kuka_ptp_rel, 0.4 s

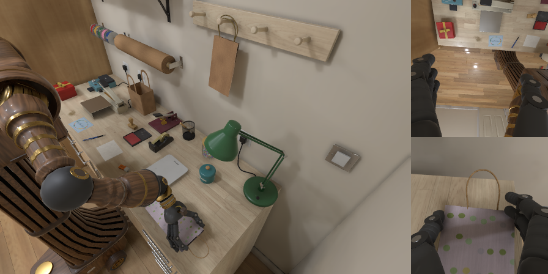R joints -49 84 101 21 -71 -142, 287 -740 72, 0 -77 -64, -99 -9 11, 94, tips 0 -65 146, 23 47 147, 0 47 147, -23 62 146. L joints 9 146 70 -37 115 -102, 343 514 764, 0 0 -100, 0 -100 0, 126, tips 0 76 145, 23 -74 147, 0 -74 147, -23 -74 147. Torso joints 926. Camera 87 -991 879, 54 51 -67, 70 -72 2

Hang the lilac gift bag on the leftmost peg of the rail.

R: PTP_REL {A1 6.89, A2 -1.55, A3 7.48, A4 -0.43, A5 -5.36, A6 -2.94}
R: GRIP(80.9)
L: PTP_REL {A1 -0.90, A2 0.29, A3 -0.50, A4 0.36, A5 -0.32, A6 -0.32}
